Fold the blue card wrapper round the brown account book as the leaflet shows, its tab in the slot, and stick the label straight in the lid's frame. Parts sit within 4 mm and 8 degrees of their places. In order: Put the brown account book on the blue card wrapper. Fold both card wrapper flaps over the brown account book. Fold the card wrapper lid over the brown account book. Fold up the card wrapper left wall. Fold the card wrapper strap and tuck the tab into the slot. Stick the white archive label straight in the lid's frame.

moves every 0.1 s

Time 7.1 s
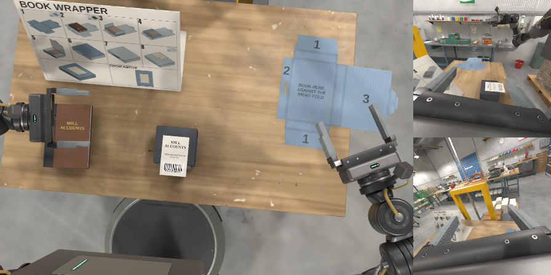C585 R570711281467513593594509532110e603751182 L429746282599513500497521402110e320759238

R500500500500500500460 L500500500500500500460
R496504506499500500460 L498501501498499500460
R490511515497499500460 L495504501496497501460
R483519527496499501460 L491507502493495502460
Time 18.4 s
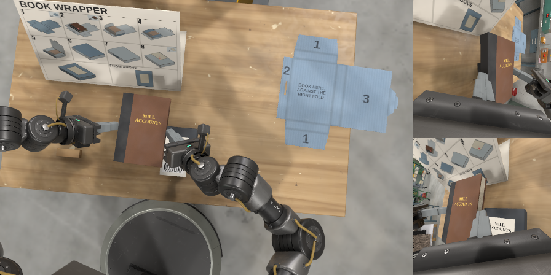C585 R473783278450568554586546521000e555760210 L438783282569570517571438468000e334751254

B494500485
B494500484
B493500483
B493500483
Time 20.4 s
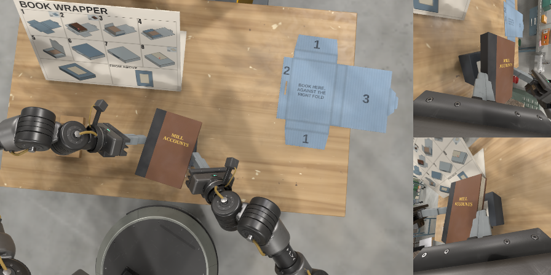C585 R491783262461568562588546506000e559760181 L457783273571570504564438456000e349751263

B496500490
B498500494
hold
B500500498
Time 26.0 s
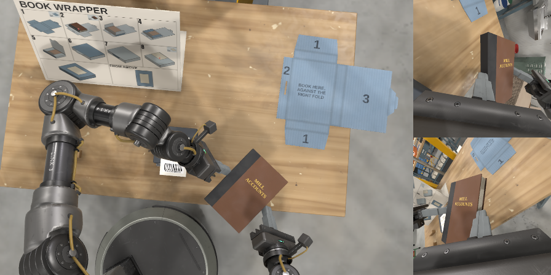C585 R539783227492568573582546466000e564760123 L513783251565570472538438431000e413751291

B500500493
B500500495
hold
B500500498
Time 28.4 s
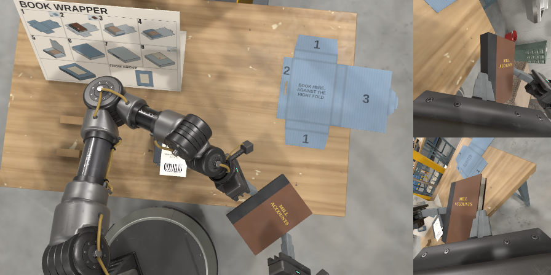C585 R552783209505568573575546452000e559760102 L531783238560570462526438426000e439751293

B500500494
B500500491
B500500488
B500500486
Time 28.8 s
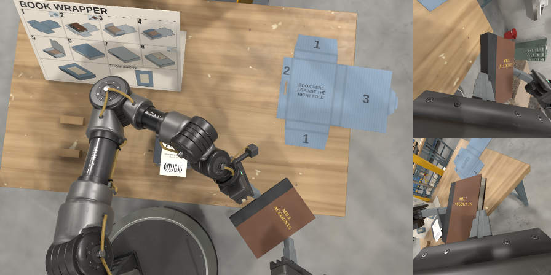C585 R554783206507568573573546450000e558760099 L534783235559570460524438425000e443751293

B500500485
B500500484
B500500483
B500500483
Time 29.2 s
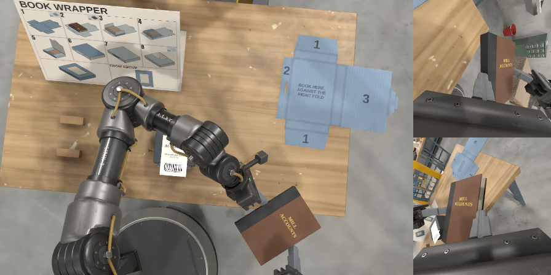C585 R557783200510568573571546447000e556760094 L538783230557570457520438424000e450751293

B500500483
B500500484
B500500485
B500500487
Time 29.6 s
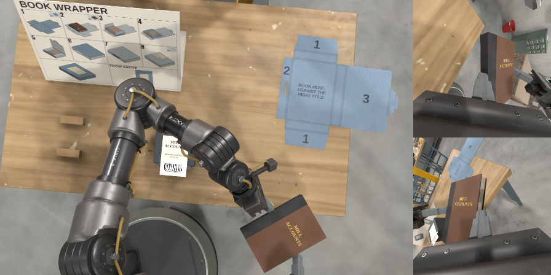C585 R560783195514568572568546444000e554760088 L542783226555570455517438423000e457751292

B500500488
B500500490
B500500493
B500500496
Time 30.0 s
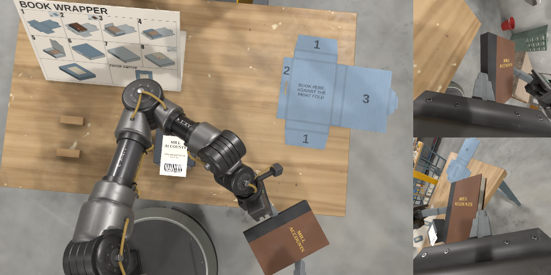C585 R561783192516568572567546442000e552760085 L544783223553570453515438423000e461751292

hold
B500500496
B500500492
B500500488
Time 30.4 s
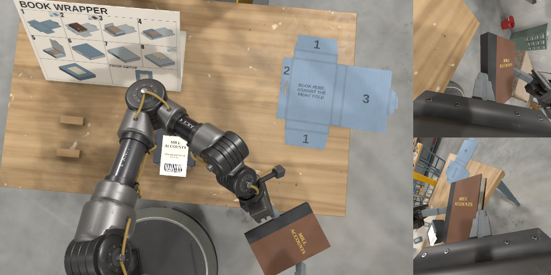C585 R562783190517568572566546441000e551760084 L546783222553570452513438423000e464751291

B500500488
B500500491
hold
B501500501
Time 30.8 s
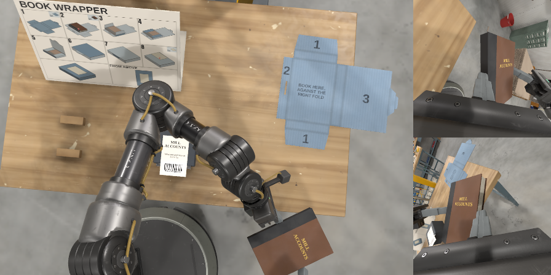C585 R563783187518568571565546439000e550760081 L548783219552570451512438423000e467751291

B502500504
B503500505
B504500506
B506500507
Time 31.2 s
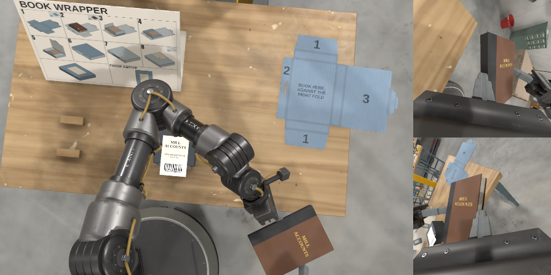C585 R564783189517568572565546440000e552760082 L548783221552570452513438423000e467751291

B507500509
B508500510
B509500511
B509500512
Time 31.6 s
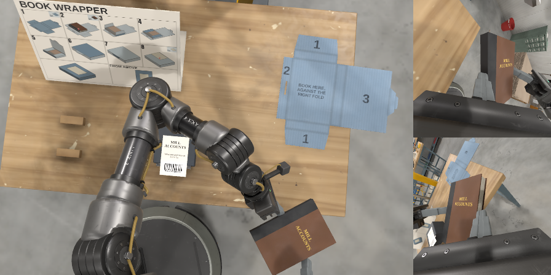C585 R566783193515568572567546442000e557760086 L549783225554570454515438423000e466751293

B510500512
B510500512
B511500513
B511500514
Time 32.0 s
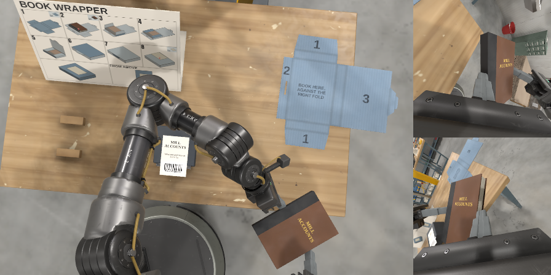C585 R568783199513568573569546445000e563760091 L550783229555570456518438424000e465751294

B511500513
B511500513
B510500513
B510500512
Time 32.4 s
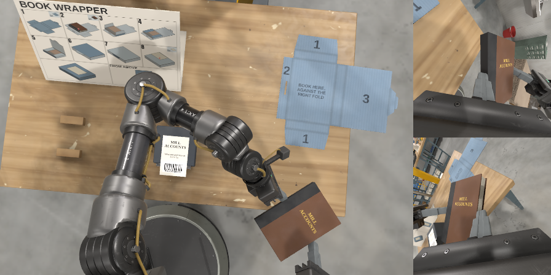C585 R570783205510568573571546447000e569760097 L551783234557570458521438425000e463751296

B509500511
B509500511
B508500510
B507500508
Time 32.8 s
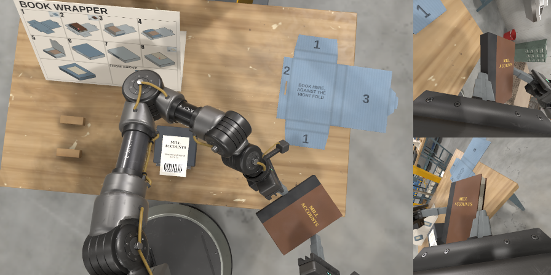C585 R572783209508568573573546450000e574760101 L552783238558570459523438425000e462751297

B505500506
B504500505
B503500504
hold
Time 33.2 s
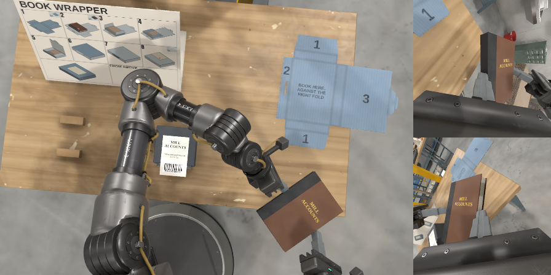C585 R572783211506568573574546451000e577760104 L552783240559570460524438425000e461751298

B501500501
B501500501
B503500503
B504500505
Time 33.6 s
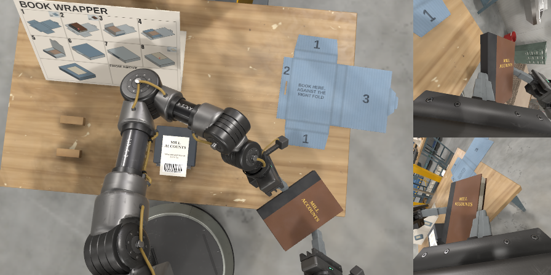C585 R572783212506568573574546451000e577760105 L552783241559570461525438426000e461751298

B506500507
B507500508
B508500510
B509500511
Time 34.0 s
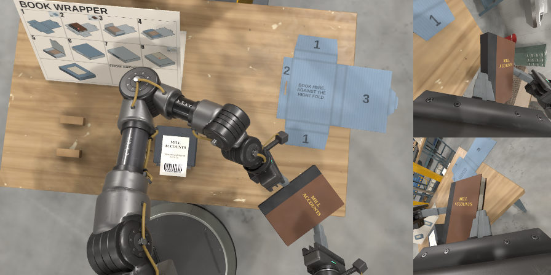C585 R574783216504568574575546453000e581760108 L552783244560570462526438426000e460751299

B510500512
B510500513
B510500513
B511500513
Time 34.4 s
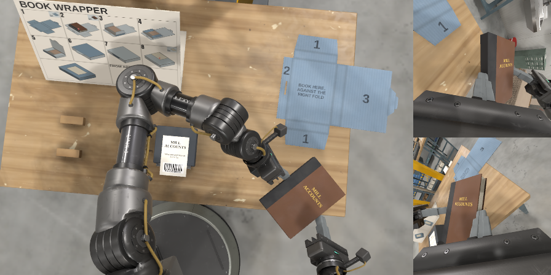C585 R575783222501568574577546456000e586760114 L553783249561570464529438427000e458751300

B510500512
B509500512
B509500511
B508500509
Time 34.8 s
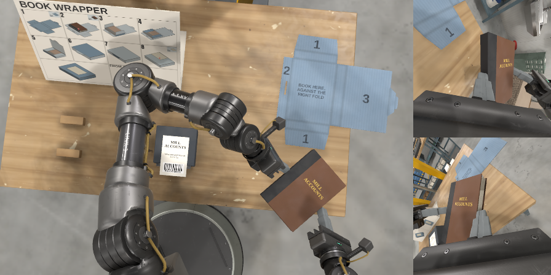C585 R576783227499568574578546458000e591760120 L553783254563570467532438428000e457751301

B506500508
B505500506
B504500504
hold
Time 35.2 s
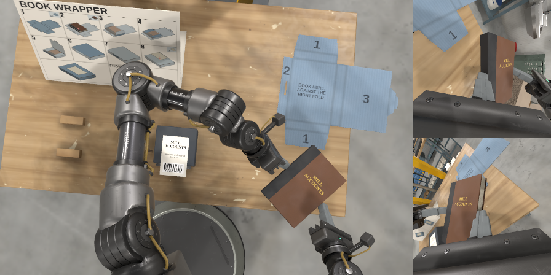C585 R577783229498568574579546460000e594760123 L553783256563570468533438429000e456751302

B501500501
B501500502
B503500504
B505500506
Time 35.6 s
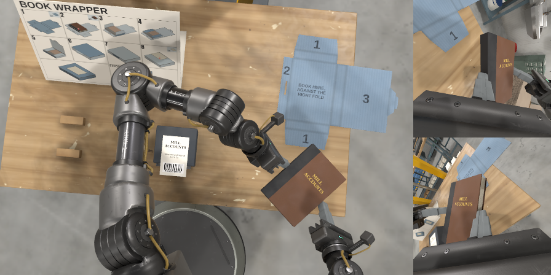C585 R577783230497568574579546460000e594760125 L553783257564570468533438429000e456751302

B507500508
B508500509
B508500511
B509500512
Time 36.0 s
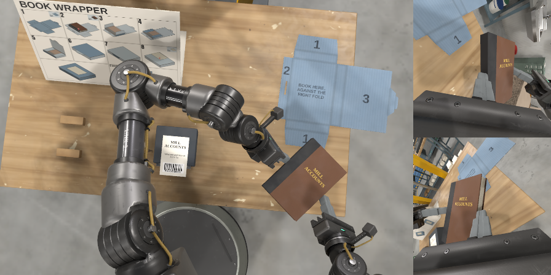C585 R577783235495568573580546463000e598760129 L553783260564570470535438430000e455751303

B510500513
B511500513
B511500513
B510500512
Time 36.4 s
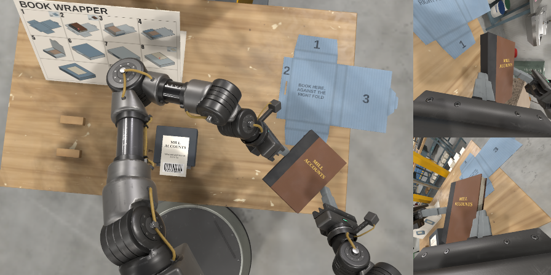C585 R578783241492568573582546466000e603760136 L553783266565570472538438431000e453751304

B509500512
B509500511
B509500510
B507500508
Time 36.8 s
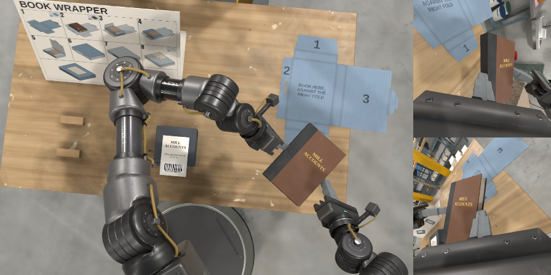C585 R579783246490568573583546468000e606760142 L552783270566570474540438433000e451751305

B505500507
B504500505
hold
hold
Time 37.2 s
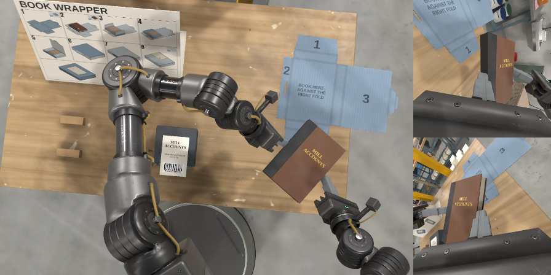C585 R579783248489568573583546469000e608760145 L552783271567570475541438433000e450751306

B501500501
B503500503
B505500505
B506500507
